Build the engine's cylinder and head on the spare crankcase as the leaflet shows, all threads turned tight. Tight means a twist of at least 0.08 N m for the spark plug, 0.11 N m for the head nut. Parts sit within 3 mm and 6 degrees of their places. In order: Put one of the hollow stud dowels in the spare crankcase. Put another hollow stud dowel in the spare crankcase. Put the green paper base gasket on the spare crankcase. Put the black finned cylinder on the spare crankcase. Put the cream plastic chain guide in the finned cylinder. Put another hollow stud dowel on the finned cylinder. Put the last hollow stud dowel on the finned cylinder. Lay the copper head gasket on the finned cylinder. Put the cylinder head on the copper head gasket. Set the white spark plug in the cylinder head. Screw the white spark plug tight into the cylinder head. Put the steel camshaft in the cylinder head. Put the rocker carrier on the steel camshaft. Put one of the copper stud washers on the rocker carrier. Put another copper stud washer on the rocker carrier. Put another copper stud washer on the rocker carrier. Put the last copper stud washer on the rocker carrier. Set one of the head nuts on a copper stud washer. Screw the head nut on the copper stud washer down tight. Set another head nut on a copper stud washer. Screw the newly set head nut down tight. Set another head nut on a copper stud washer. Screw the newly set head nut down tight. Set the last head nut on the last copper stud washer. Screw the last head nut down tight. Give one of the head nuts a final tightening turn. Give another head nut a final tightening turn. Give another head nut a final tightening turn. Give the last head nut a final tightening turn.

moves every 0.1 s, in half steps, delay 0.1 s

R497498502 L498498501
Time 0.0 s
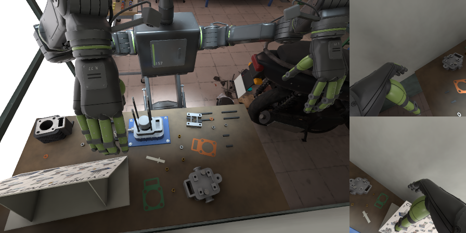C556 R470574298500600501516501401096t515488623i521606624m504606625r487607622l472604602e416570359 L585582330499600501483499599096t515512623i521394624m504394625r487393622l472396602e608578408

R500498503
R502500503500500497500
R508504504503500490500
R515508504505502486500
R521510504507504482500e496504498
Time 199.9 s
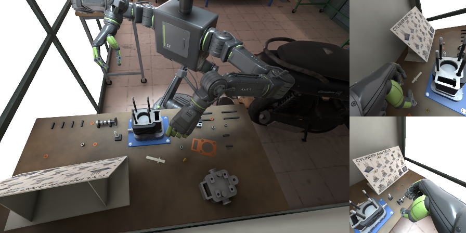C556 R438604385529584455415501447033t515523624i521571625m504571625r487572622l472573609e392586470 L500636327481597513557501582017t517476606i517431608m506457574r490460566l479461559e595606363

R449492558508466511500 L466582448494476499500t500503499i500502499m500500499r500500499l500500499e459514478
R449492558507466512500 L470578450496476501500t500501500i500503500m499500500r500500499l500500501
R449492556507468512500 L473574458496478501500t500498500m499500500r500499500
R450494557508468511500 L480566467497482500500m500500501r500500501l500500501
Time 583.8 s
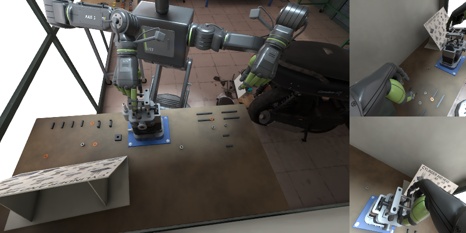C556 R468608345507600496494496400050t514502625i515591626m506545563r490543555l478541551e398572408 L560602359476597508532501595017t515476625i515431625m506457575r490460566l479461560e613606423

hold
hold
hold
R498498501
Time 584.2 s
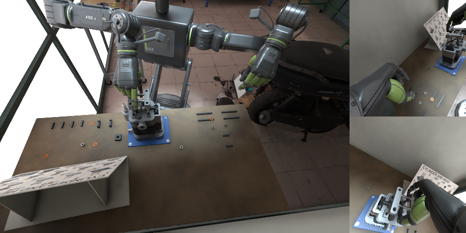C556 R468608345507600496495496400050t514502625i515591626m506545563r490543555l478541551e398572408 L560602359476597507532501595017t515476625i515431625m506457575r490460566l479461560e612606423

R498502504502502499500
R498506507
R498508504
R498506504
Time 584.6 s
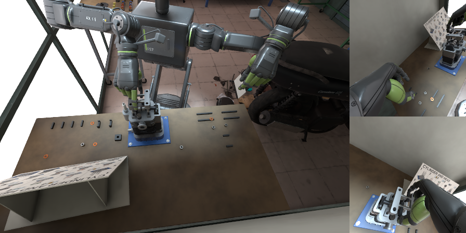C556 R468610346507600497494497400050t514502625i515591626m506545563r490543555l478541551e398572408 L560602359476597507532501595017t515476625i515431625m506457575r490460566l479461560e613606422

R498506504
R498506504
R498508501
R498506501
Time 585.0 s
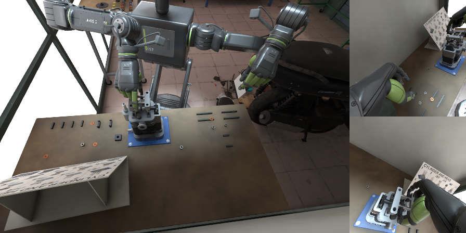C556 R468612346507600497494497400050t514502625i515591626m506545563r490543555l478541551e397573408 L560602359476597507532501595017t515476625i515431625m506457575r490460566l479461560e613606422

R500504503e501496502
R500502503
hold
hold
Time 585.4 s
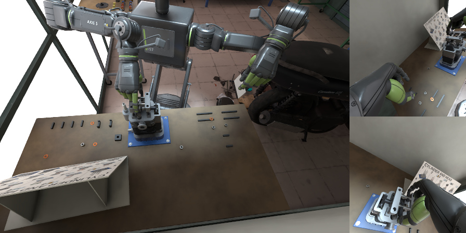C556 R468613346507600497494497400050t514502625i515591626m506545563r490543555l478541551e397573408 L560602359476597507532501595017t515476625i515431625m506457575r490460566l479461560e612606423

R497498502
R497502502
R500506503
R500508503
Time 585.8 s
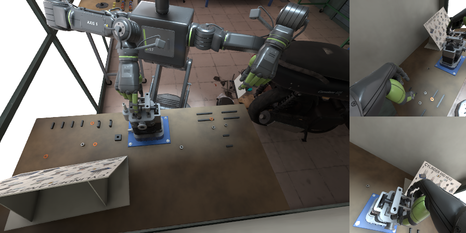C556 R468614346507600497494497400050t514502625i515591626m506545563r490543555l478541551e397573408 L560602359476597507532501595017t515476625i515431625m506457575r490460566l479461560e612606423

R500508503
R497508502
R497508502
R498508501
